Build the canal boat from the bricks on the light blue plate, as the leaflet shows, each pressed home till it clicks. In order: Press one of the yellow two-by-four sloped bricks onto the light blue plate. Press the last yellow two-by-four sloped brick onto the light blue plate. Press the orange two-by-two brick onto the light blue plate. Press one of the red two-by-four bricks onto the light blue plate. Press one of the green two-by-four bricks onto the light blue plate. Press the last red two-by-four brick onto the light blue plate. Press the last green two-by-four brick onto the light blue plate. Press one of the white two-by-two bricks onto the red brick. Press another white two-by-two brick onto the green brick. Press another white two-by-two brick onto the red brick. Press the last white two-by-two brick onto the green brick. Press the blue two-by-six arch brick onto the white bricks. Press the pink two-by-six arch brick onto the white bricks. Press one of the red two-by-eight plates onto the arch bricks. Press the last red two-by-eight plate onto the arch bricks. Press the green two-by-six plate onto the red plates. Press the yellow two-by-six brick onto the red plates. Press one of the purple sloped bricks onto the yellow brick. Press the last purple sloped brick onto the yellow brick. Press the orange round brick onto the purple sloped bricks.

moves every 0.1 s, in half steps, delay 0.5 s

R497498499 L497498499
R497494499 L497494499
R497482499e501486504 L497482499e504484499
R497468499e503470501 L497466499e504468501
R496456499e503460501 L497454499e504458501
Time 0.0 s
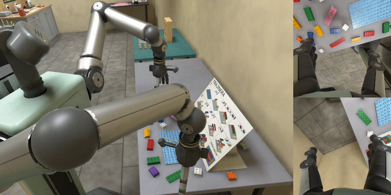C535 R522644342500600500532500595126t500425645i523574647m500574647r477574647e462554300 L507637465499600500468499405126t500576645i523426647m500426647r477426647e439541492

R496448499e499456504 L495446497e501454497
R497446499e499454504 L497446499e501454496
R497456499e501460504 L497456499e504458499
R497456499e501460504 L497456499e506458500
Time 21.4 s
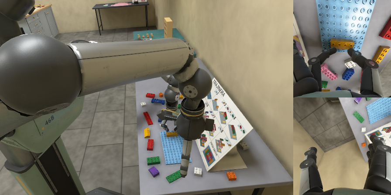C535 R522615342500600500532500595126t500425645i523574647m500574647r477574647e462526300 L520690441500600500400500491027t500523645i523397629m500479647r477398630e480588494

L480496503502572499500t500512500m500488500
L478498503502576499500t500513500m500488500
L479498501500576500500t500513500m500488500
L479498501500578500500t500511500m500490500
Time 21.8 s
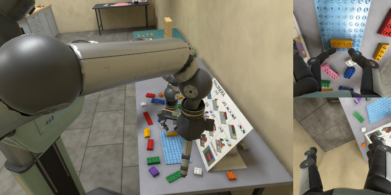C535 R522616342500600500532500595126t500425645i523574647m500574647r477574647e462526300 L519686441500600500400500504034t500526645i523397629m500475647r477398629e479587495

L477498501501576502500t500507499
L477498501501576502500
L479498501500576500500
L479498501500578500500
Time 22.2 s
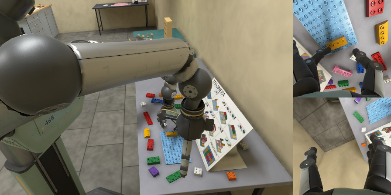C535 R522615342500600500532500595126t500425645i523574647m500574647r477574647e462526300 L515686441501600500421501561064t500541646i523397629m500459647r477398629e477585497

L480498503500576500500e497490503
L478498503500578500500
L477498501500578500500
L477498501502578499500
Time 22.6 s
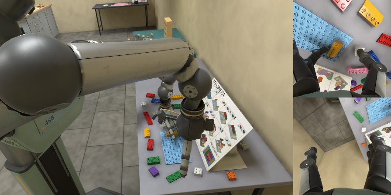C535 R522616342500600500532500595126t500425645i523574647m500574647r477574647e462526300 L511686442500600500461500592077t500548645i523397629m500454647r477398629e475584499

L479498501502578499500
L479498501500578500500
L477498501500578500500
L477498501501578502500
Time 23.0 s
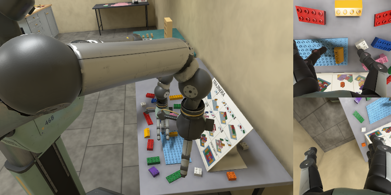C535 R522616342500600500532500595126t500425645i523574647m500574647r477574647e462526300 L507686442500600499518501598077t500548645i523397629m500453647r477398629e473583500

L477498501501578502500
L479498501500578500500
L479498501500576500500
L477498501500576500500
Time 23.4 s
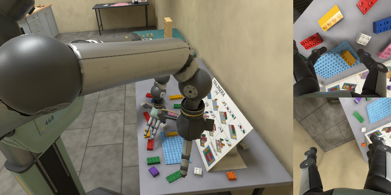C535 R522616342500600500532500595126t500425645i523574647m500574647r477574647e462526300 L502685443500600499569500572077t500548645i523397629m500453647r477398629e471582502

L477498501500578500500
L477498501502578499500
L479496501502578499500
L480498503500576500500
